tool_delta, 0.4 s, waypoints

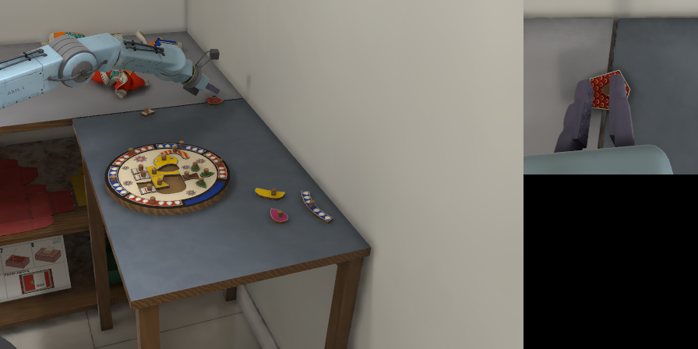R -95 784 1724, 64 60 48, 60 0 -80, 18. Base. Camera 831, 3 53 85, 100 -6 0

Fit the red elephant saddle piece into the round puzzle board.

R483500513500500500500 B500500500
